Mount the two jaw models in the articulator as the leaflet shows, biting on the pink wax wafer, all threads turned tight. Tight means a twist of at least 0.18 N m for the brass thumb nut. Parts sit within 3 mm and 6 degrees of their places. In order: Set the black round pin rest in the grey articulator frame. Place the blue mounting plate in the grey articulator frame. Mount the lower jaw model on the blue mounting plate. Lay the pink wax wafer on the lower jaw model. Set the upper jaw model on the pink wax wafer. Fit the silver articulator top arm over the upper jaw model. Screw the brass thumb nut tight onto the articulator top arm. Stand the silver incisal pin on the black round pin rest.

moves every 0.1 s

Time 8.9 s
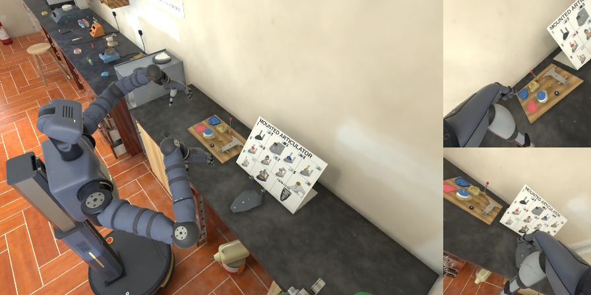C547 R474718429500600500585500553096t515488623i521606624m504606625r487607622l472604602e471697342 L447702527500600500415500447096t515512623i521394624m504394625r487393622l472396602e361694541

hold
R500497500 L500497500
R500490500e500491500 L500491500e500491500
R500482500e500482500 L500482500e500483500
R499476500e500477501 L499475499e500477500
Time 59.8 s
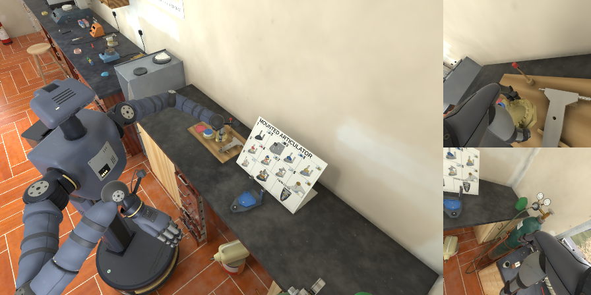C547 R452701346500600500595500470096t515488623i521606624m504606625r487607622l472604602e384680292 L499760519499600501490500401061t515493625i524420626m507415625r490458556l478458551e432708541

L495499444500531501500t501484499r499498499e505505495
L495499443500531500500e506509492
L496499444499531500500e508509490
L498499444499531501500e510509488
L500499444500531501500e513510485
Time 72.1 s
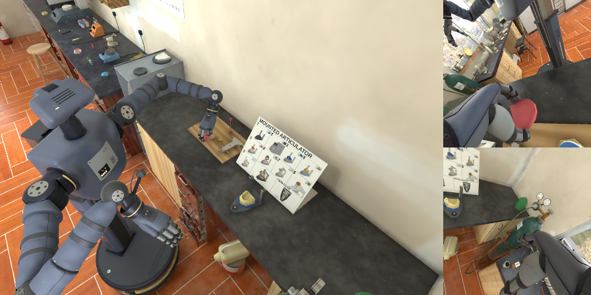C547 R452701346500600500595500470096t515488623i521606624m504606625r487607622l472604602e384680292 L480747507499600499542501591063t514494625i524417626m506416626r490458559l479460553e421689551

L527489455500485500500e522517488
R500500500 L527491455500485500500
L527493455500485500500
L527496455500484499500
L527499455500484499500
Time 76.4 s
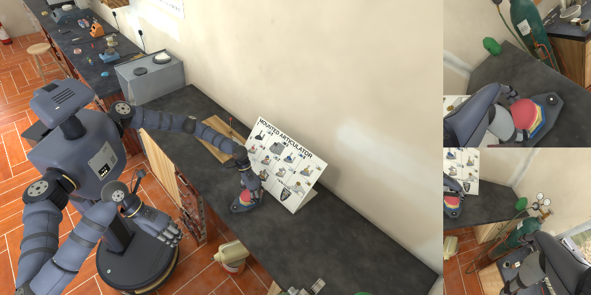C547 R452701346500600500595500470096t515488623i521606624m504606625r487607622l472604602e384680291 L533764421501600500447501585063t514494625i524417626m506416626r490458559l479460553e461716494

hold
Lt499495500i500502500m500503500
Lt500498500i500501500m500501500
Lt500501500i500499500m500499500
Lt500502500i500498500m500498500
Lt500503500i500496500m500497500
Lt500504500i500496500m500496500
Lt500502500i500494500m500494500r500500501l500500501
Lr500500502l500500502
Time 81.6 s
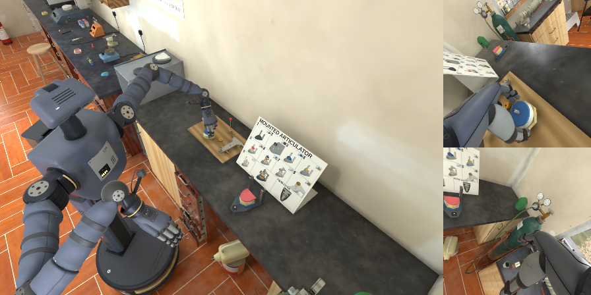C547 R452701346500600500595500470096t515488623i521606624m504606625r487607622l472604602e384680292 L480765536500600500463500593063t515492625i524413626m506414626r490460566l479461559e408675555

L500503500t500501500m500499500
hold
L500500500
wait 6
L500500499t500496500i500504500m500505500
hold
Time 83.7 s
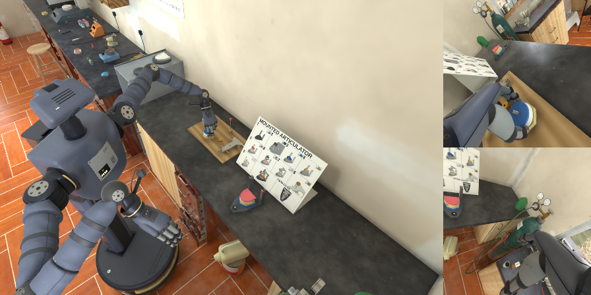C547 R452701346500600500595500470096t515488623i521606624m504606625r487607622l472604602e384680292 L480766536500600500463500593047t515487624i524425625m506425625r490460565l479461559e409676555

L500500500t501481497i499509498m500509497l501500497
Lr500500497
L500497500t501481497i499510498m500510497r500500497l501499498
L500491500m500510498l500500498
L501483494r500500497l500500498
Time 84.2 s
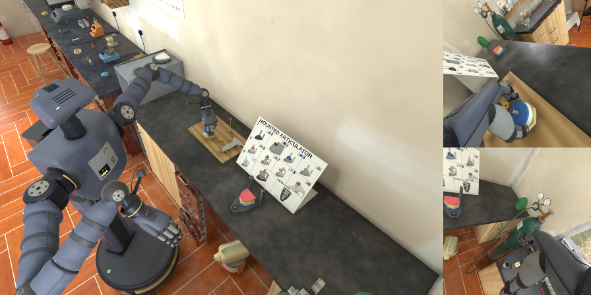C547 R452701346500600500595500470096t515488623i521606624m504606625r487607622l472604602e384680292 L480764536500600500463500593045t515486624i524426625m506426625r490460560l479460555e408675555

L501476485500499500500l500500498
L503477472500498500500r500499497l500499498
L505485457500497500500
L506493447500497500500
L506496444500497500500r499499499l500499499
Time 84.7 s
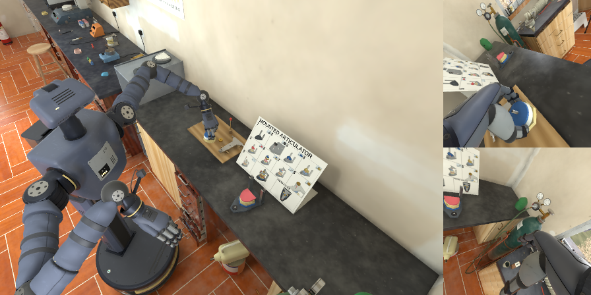C547 R452701346500600500595500470096t515488623i521606624m504606625r487607622l472604602e384680292 L482756515500600500459500591045t515486624i524426625m506426626r490459557l479459552e407672555

L506496445500497500500
L506495445499497500500
L507495445499497500500r500499499l500499499
L509495446500497499500
L511495447500497499500
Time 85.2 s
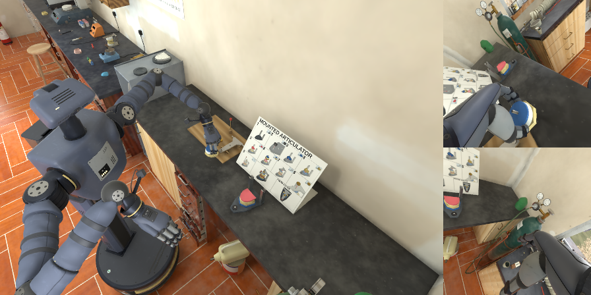C547 R452701346500600500595500470096t515488623i521606624m504606625r487607622l472604602e384680292 L486754486500600500454500589045t515486624i524426625m506426626r490458556l478458551e415682553

L514495447499497500500
L518495448499497500500e533541481
L522495449500497500500
L526495451500497499500
L528495453500496500500
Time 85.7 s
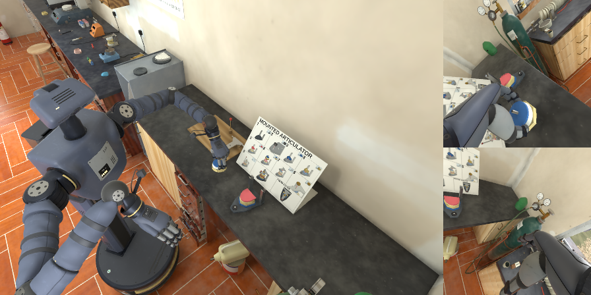C547 R452701346500600500595500470096t515488623i521606624m504606625r487607622l472604602e384680292 L498751458500600500450500586045t515486624i524426625m506426626r490458556l478458551e433703541

L531495455500497500500
L534495457500497499500
L536495460500497499500
L538494461500497499500
L538494462500497499500
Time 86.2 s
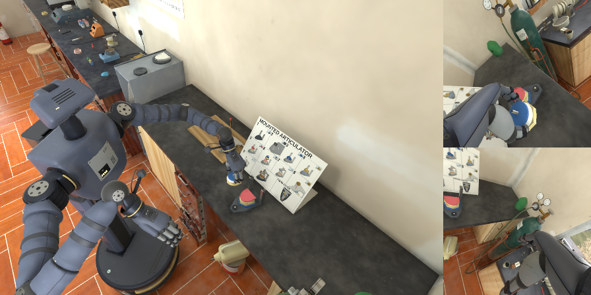C547 R452701346500600500595500470096t515488623i521606624m504606625r487607622l472604602e384680292 L517749435499600500445500583045t515486624i524426625m506426626r490458556l478458551e452714518

L536495464500497499500
L532496468
L526499475500498499500
L518503483
L509507492
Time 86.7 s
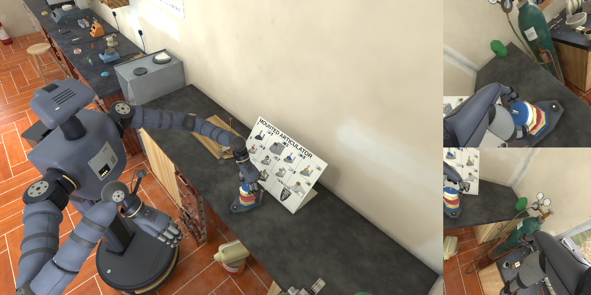C547 R452701346500600500595500470096t515488623i521606624m504606625r487607622l472604602e384680292 L531749421499600500442500581045t515486624i524426625m506426626r490458556l478458551e462713496

L504507498499499499500
L501505501
L500502501
hold
hold
hold
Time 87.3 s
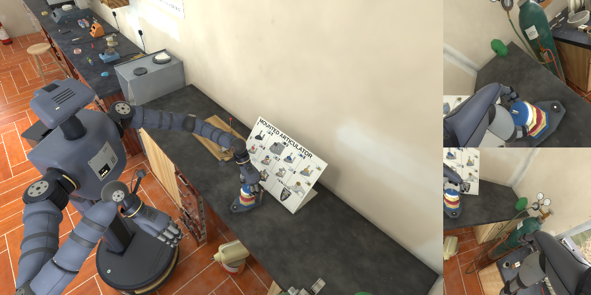C547 R452701346500600500595500470096t515488623i521606624m504606625r487607622l472604602e384680292 L531751421500600499441501581045t515486624i524426625m506426626r490458556l478458551e462714496

L499499500
L499500500
L499502499502499498500
L500504498503497497500
L500505498
L499504499
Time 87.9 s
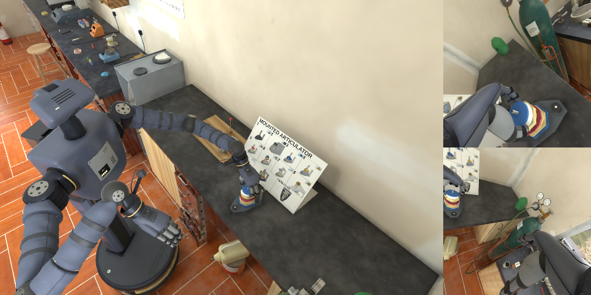C547 R452701346500600500595500470096t515488623i521606624m504606625r487607622l472604602e384680292 L531753420503600502439500579045t515486624i524426625m506426626r490458556l478458551e461715495

L499503500
L499502500
L499501499
L498500499
L498499499
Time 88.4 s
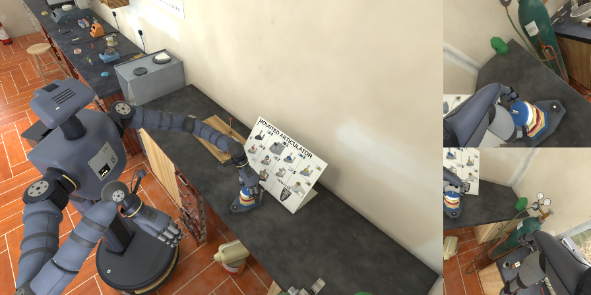C547 R452701346500600500595500470096t515488623i521606624m504606625r487607622l472604602e384680292 L531754420503600502439500579045t515486624i524426625m506426626r490458556l478458551e461715495

Li499509499m499511497r500499500
L499500500
L499501500
hold
hold
L500501500t501491499i500505499m500505498
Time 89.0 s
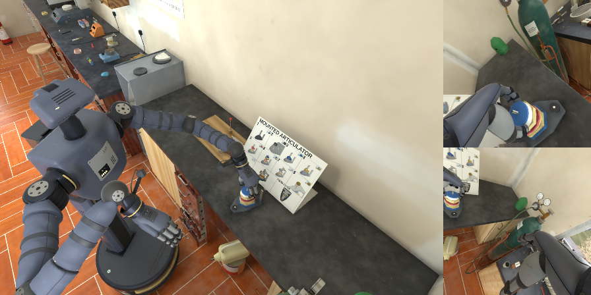C547 R452701346500600500595500470096t515488623i521606624m504606625r487607622l472604602e384680292 L531754420503600502439500579045t515486624i524426626m505426626r490457556l478458551e461715496

Lt501500500i500501500m500501500
Lt500501500i500498500m500498500
Lt500502500i500497500m500497500
Lt500503500i500496500m500496500
Lt500507500i500490500m500490500r500501502l500501501
Lt500505500m500492500r500500504l501502505
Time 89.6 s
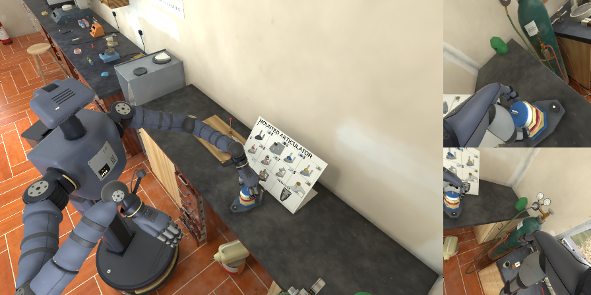C547 R452701346500600500595500470096t515488623i521606624m504606625r487607622l472604602e384680292 L530754420503600502439500579057t515491624i524420626m506420626r490457556l478458551e461716495

Lt500501500r500501504l500501503
Lt500498500i500499500m501499500r500503504l501502505
Lr500502504l500500503
L500497500r500502503e501496502
L500491500r500500502l500500502
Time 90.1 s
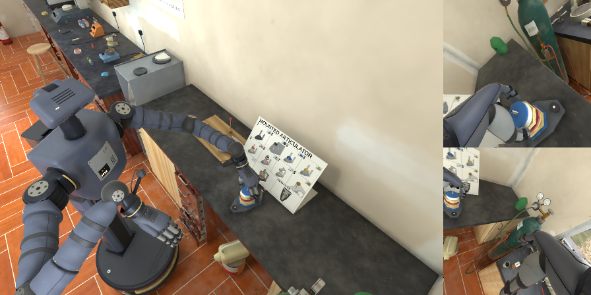C547 R452701346500600500595500470096t515488623i521606624m504606625r487607622l472604602e384680292 L530754420503600502439500579062t515492624i524415626m506415625r490460563l478460557e461715496

L499482504r500500502
L496474511
L493475525r500500502
L488484540l501501501
L485493551499500501500
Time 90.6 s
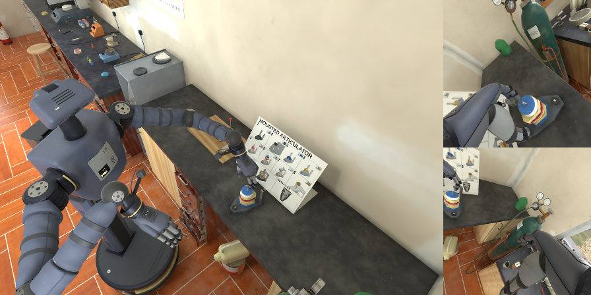C547 R452701346500600500595500470096t515488623i521606624m504606625r487607622l472604602e384680292 L528744430503600502439500579062t515492624i524415626m507415626r490460566l479461559e459711506

L484496553
L484498553
L484500552
L484502552500500501500e472486540
L484505552e471487536
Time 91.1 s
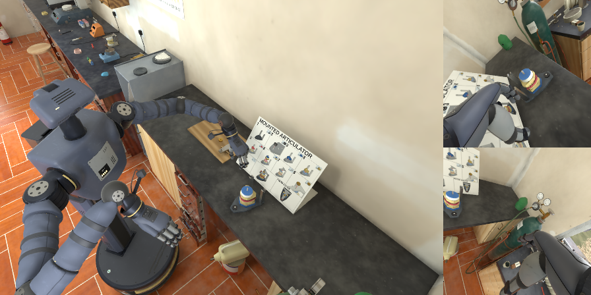C547 R452701346500600500595500470096t515488623i521606624m504606625r487607622l472604602e384680292 L519743458503600501439501579062t515492624i524415626m507415626r490460566l479461560e445707529

L484509552500500502500e469487533
L485512552
L485514551
L485517549
L486518549
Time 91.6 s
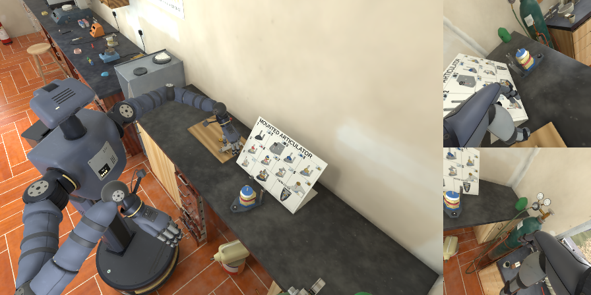C547 R452701346500600500595500470096t515488623i521606624m504606625r487607622l472604602e384680291 L511750486501600501439500579062t515492624i524415626m507415626r490460566l479461560e429699545

L486519550
L492520547500500501500
L503522542
L511522534
L515519523500499501500
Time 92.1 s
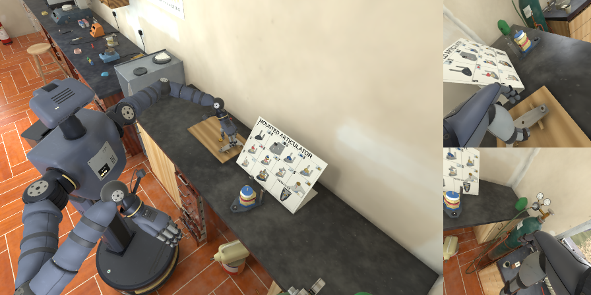C547 R452701346500600500595500470096t515488623i521606624m504606625r487607622l472604602e384680291 L510761510501600500439500579062t515492624i524415626m507415626r490460566l479461560e423695549

L514514514
L510509508500500500500
L506505505
L503502502
L502500501
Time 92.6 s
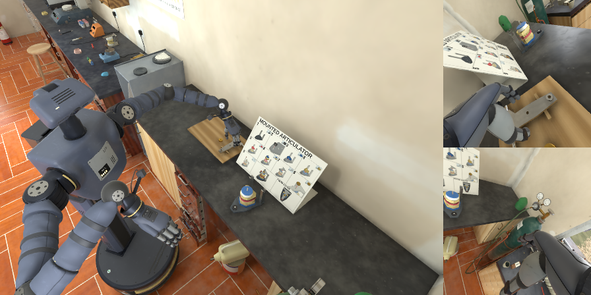C547 R452701346500600500595500470096t515488623i521606624m504606625r487607622l472604602e384680291 L515765515500600500439500579062t515492624i524415626m507415626r490460566l479461560e426701546

hold
L500500500
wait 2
L499504500t500495500i500504500m500505500
L500508500
L500512499t500495500i500504500m500505500
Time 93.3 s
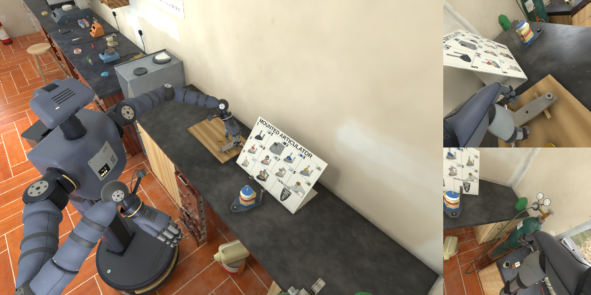C547 R452701346500600500595500470096t515488623i521606624m504606625r487607622l472604602e384680292 L515766515500600500438500579057t515489624i524417626m507418626r490460566l479461560e427702546

L500514500t500496500i500505500m500505500
L500512500t500496500i500505500
L500507500t500496500i499502500r500499499
L500504500t500498500i500501500r500499500
L500502500
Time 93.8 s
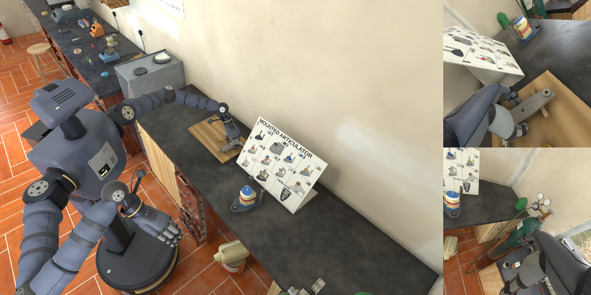C547 R452701346500600500595500470096t515488623i521606624m504606625r487607622l472604602e384680292 L515772515500600500438500579045t515483624i524423626m506423626r490460566l479461560e427704545

hold
hold
L499500500t499496500i500505500m500505500
Li500506500
Lt500496500i500506500m500506500
Lt500496500i500507500m500506500
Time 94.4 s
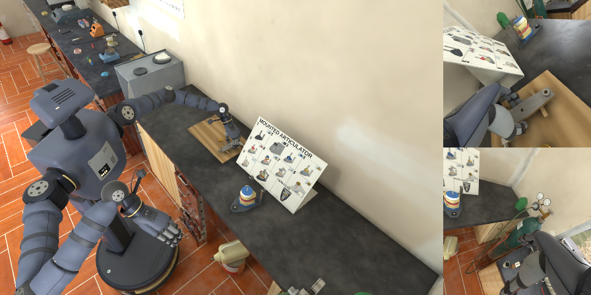C547 R452701346500600500595500470096t515488623i521606624m504606625r487607622l472604602e384680292 L515773515500600500438500579036t515479624i524429626m506429626r490459566l479461560e427704545

Lt500496500i500507500m500506500
Lt500496500i500504500m500503500
Lt501494499i499503499m500502499r500500499
Lt501487497i499506498m500505498r500500497l500500498
L500499500t502482495i499509497m499508496
L500494500r500500497l501500497
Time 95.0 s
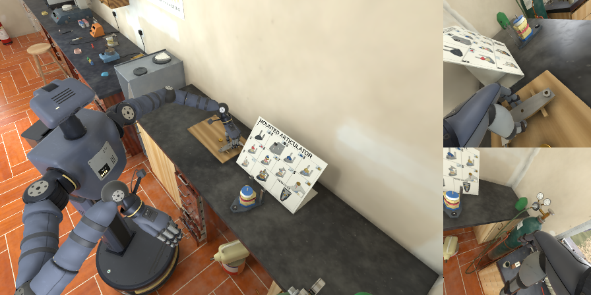C547 R452701346500600500595500470096t515488623i521606624m504606625r487607622l472604602e384680292 L515773515500600500439500579029t515477624i524433626m506432625r490460564l479461558e427704545

L499487499t501482496i499510498m499509497r500500497
L494477495l501499497
L488468490r500500497
L483461484
L480459478i498510497r499500497l500500498
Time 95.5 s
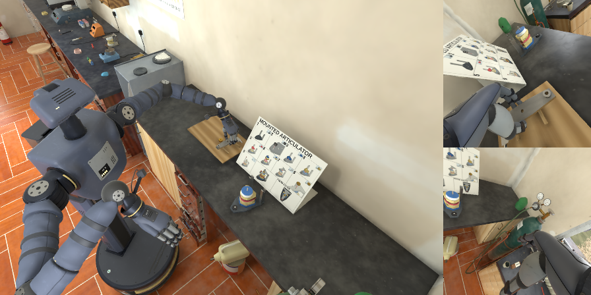C547 R452701346500600500595500470096t515488623i521606624m504606625r487607622l472604602e384680292 L511759511500600500438500579029t515477624i524433626m506433625r491460560l480460554e423695549

L482465467
L487474457
L492485451500501500500m500508497r500499498l500499498
L496492448
L497495446499502501500e519520488
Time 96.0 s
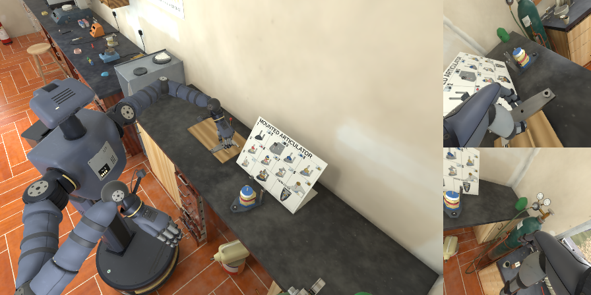C547 R452701346500600500595500470096t515488623i521606624m504606625r487607622l472604602e384680292 L504747488500600501439499579029t514477624i524434626m506433625r490459557l479459552e423694549

L497495446t502481495r500498499l500499499e522519485
L498495446
L500495447500501500500
L506494448
L513494449500501499500
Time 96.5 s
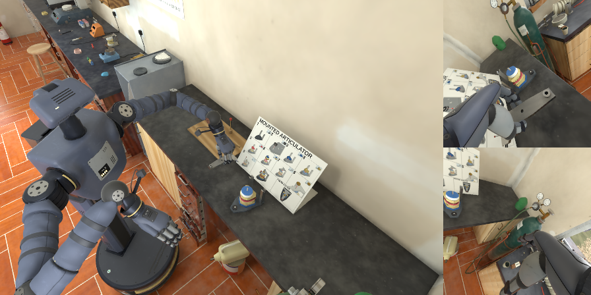C547 R452701346500600500595500470096t515488623i521606624m504606625r487607622l472604602e384680292 L504745459499600500441500581029t515477624i524433626m506433625r490457556l478458551e438706537

L520494451500501499500
L526494454500502500500
L532493457
L536494461
L536494465500501499500
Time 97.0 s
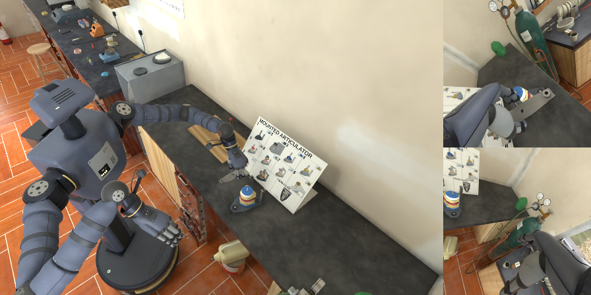C547 R452701346500600500595500470096t515488623i521606624m504606625r487607622l472604602e384680292 L519742434499600500443499582029t515477624i524433626m506433625r490457556l478458551e455712512

L534495469
L529496475
L522500481
L513505489499501499500
L506508496
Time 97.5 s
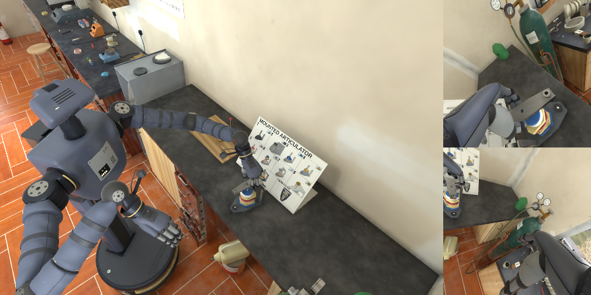C547 R452701346500600500595500470096t515488623i521606624m504606625r487607622l472604602e384680292 L532741422499600500444499583029t515477624i524433626m506433625r490457556l478458551e463710494

L502506500
L500503501
hold
hold
hold
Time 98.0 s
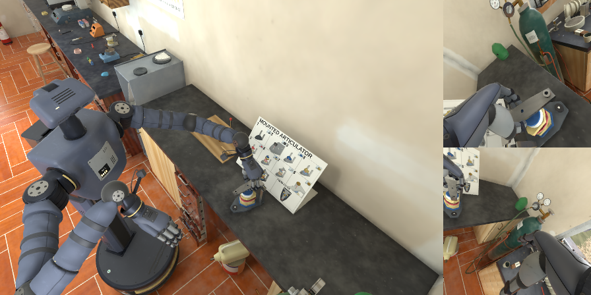C547 R452701346500600500595500470096t515488623i521606624m504606625r487607622l472604602e384680291 L533743422500600500444500583029t515477624i524433626m506433625r490457556l478458551e463711494

L500502499501499500500
L500505499
L499505499
L499503500
L500502500
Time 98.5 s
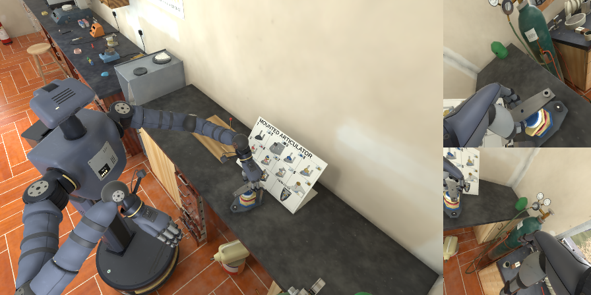C547 R452701346500600500595500470096t515488623i521606624m504606625r487607622l472604602e384680291 L533746421500600501444499583029t515477624i524433626m506433625r490457556l478458551e463712494

L500502500
L500502500
L500502500
L499502500
L499502499e501498502
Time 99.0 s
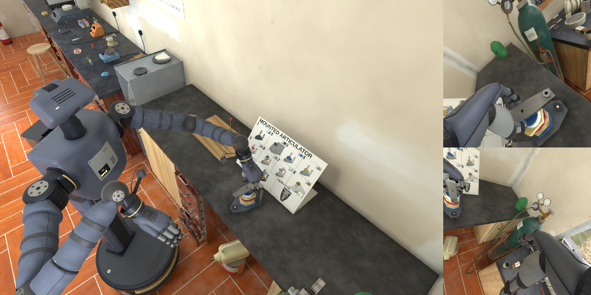C547 R452701346500600500595500470096t515488623i521606624m504606625r487607622l472604602e384680291 L533747421500600501444499583029t515477624i524433626m506433625r490457556l478458551e463712494

L499502499
L499502500
L499502500
L500503500
L500504500
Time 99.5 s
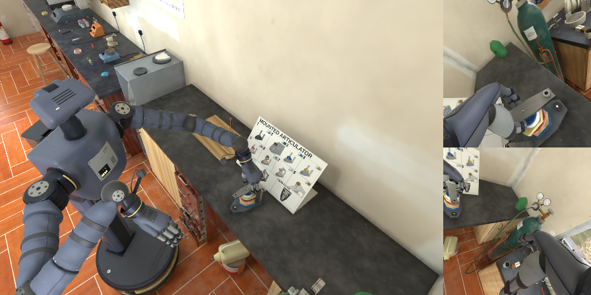C547 R452701346500600500595500470096t515488623i521606624m504606625r487607622l472604602e384680292 L533749421500600501444499583029t515477624i524433626m506433625r490457556l478458551e463712494

L500504500
L500502500
L499502500
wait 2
Lt501486497i499507498m500506498
L500501500t500495499i500502499m500502499
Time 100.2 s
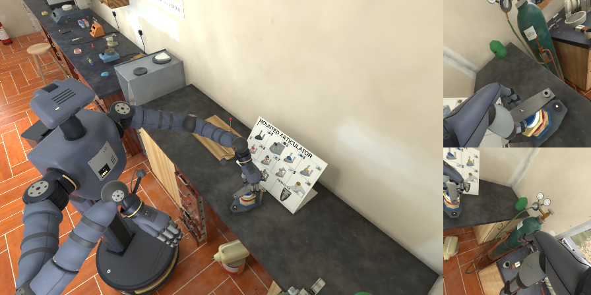C547 R452701346500600500595500470096t515488623i521606624m504606625r487607622l472604602e384680292 L532750421500600500443500582029t514477624i523434626m506433625r490457556l478458551e462713494

L500500500t500501500i500499500m500499500
L500499500t500502500i500498500m500498500
L500495500t500503500i500496500m500497500
L499488501t500503500i500495500m500496500
L496480507500498500500t501504500i500493500m500493500r500500503l500501503
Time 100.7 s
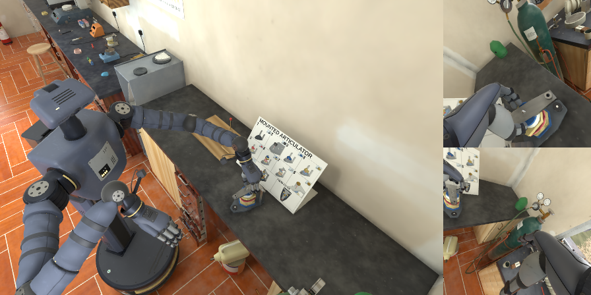C547 R452701346500600500595500470096t515488623i521606624m504606625r487607622l472604602e384680292 L532748421500600501443499582037t514481624i524429625m506429625r490457556l478458551e463712494

L491477516500496500500t501501500m500495500r500501504
L484488530500494500500r500502507l501502506
L478503541500494500500r500501504l500501503
L475511547500494500500r500499503
L475512548500494501500r500500502l500500502
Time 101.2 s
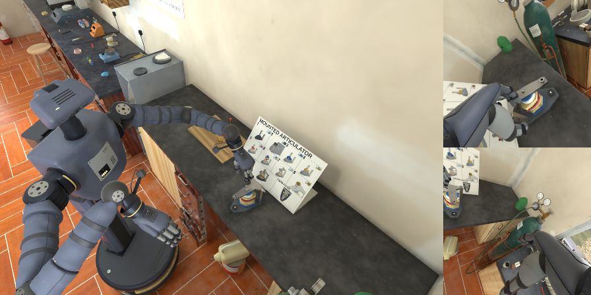C547 R452701346500600500595500470096t515488623i521606624m504606625r487607622l472604602e384680292 L524744438501600501435500576043t515482624i524424625m506424625r490459563l478460556e455712513

L476512547500494501500
L477511546500494501500r500500502
L478512547500494501500r500500502l501500502
L479512549500494500500r500501501e466481539
L481511550500495500500r500501501
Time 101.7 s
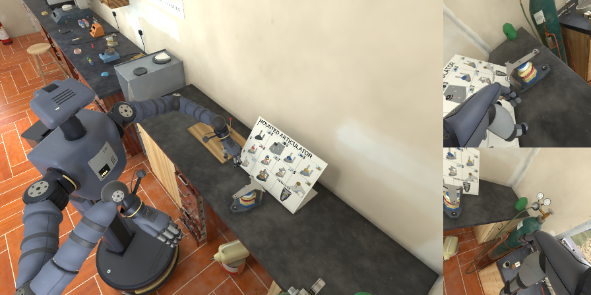C547 R452701346500600500595500470096t515488623i521606624m504606625r487607622l472604602e384680292 L512750464500600500427500568043t515482624i524424625m506424625r490459566l479461559e438708536

L484511550500495501500
L486511550500494501500
L487511551500494500500
L489511552500494500500
L491510552500494500500
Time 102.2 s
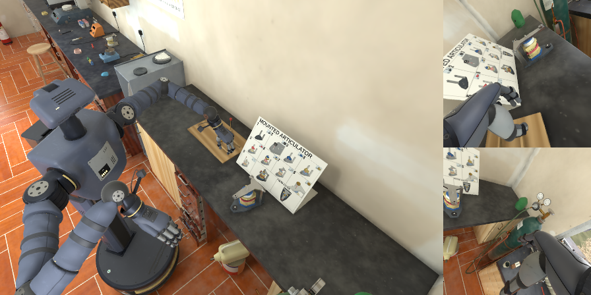C547 R452701346500600500595500470096t515488623i521606624m504606625r487607622l472604602e384680292 L504756492500600500420500560043t515482624i524424625m506424625r490460566l479461560e421692550

L491510552500494500500
L491511552500494500500
L492510550500494500500
L493509546500495500500
L494511537500495501500
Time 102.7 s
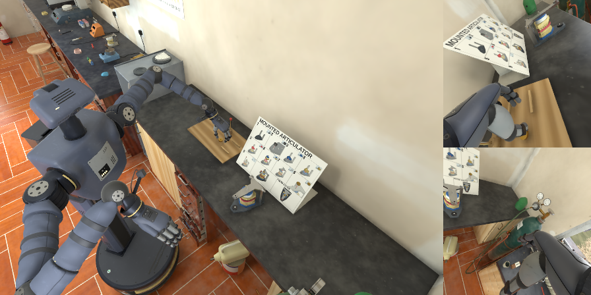C547 R452701346500600500595500470096t515488623i521606624m504606625r487607622l472604602e384680292 L500762519500600500414500551043t515482624i524424625m506424625r490460566l479461560e413678554

L496512527500496500500
L498512515501498500500
L499510506501498500500
L499508501
hold
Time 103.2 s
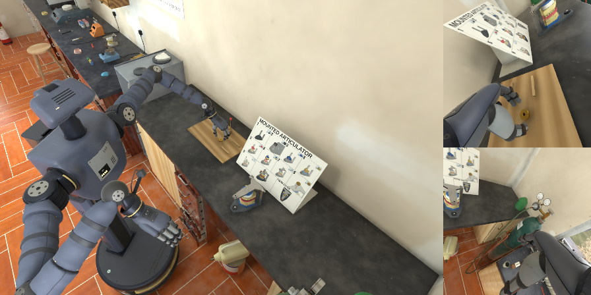C547 R452701346500600500595500470096t515488623i521606624m504606625r487607622l472604602e384680292 L499768527500600500412500547043t515482624i524424625m506424625r490460566l479461560e413678554

L500501500
hold
hold
hold
L499505499t500498500i500501500m500501500
L499510500t500492499i500503500m500504499r500500499l500500499
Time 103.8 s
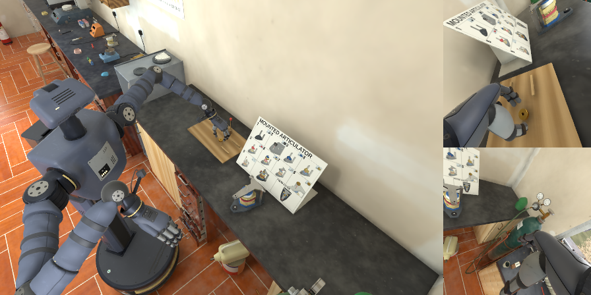C547 R452701346500600500595500470096t515488623i521606624m504606625r487607622l472604602e384680292 L499769527500600501412500547041t515481624i524425625m506425625r490460566l479461560e413678554

L500512500t500498500i500501500m500501500r499500500l500501500
L500511500499500500500t500492499i500504499m500504499r500500499l500500499
L500507500t500501500i501500500m500499500r500500501l500500501
L500503500t500495499i500503500m500503500r500500499l500500499
Lt500503501i500500501m500500501r500500501l500500501
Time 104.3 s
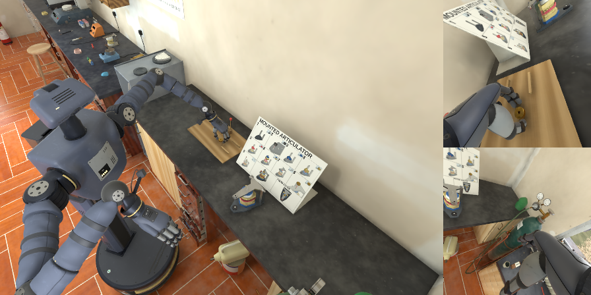C547 R452701346500600500595500470096t515488623i521606624m504606625r487607622l472604602e384680292 L499773527500600500412500547032t515475624i524428625m506428625r490460565l479461559e414681554

hold
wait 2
Lt500495500i500506500m500505500
Lt500493500i500507500
L500500500i500507500m500506500
Lt500494500i500507500m500506500
